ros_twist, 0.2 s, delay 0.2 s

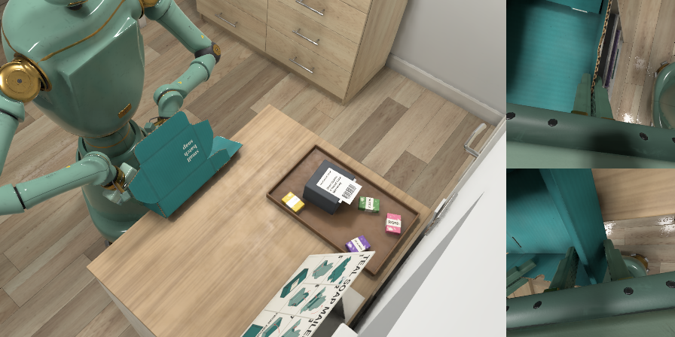R 388 -192 826, 33 34 -88, 0 -93 -36, 36. L 371 -47 814, 33 -53 -78, -89 11 -45, 3. Base. Camera 1039 -605 2061, -29 46 -84, 83 56 2

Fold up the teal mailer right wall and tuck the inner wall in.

right_twist: {linear: {x: 0.056, y: 0.004, z: -0.012}, angular: {x: -0.76, y: 0.11, z: -0.24}}
right_gripper: {position: 0.030}
left_twist: {linear: {x: 0.017, y: -0.003, z: 0.041}, angular: {x: 0.03, y: 0.51, z: -0.02}}
left_gripper: {position: 0.000}
cmd_vel: {linear: {x: 0.000, y: 0.000}, angular: {z: 0.00}}
